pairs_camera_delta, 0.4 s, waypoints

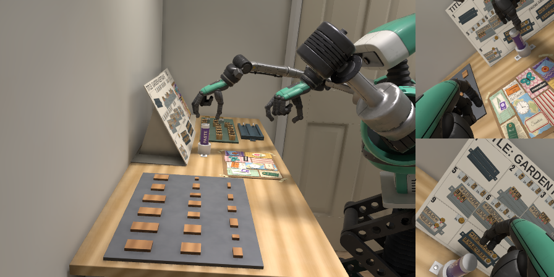R 0 -87 1321, -11 96 26, -99 -10 -2, 56, tips 15 11 125, 23 83 126, 6 82 125, -10 40 65, -22 40 58. L 242 -56 1153, -8 96 28, 100 7 2, 37, tips 15 -11 114, 15 -83 115, 6 -44 74, -10 -40 66, -21 -39 59. Base. Camera 440, 6 -96 -28

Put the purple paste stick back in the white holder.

R: position x=+47 y=-26 z=+24 rotation rx=+1.2 ry=+0.7 rz=-2.0 thumb thumb_x=+0 thumb_y=+0 thumb_z=+0 index index_x=+0 index_y=+0 index_z=+0 ring ring_x=+0 ring_y=+0 ring_z=+0 little little_x=+1 little_y=-1 little_z=+1 | L: position x=+0 y=+0 z=+0 grip=+1 thumb thumb_x=+0 thumb_y=+0 thumb_z=+0 index index_x=+0 index_y=-1 index_z=+0 middle middle_x=+0 middle_y=+0 middle_z=+0 ring ring_x=+0 ring_y=+0 ring_z=+0 little little_x=+0 little_y=+0 little_z=+0 | base forward=+0 left=+0 turn_left=+0.0
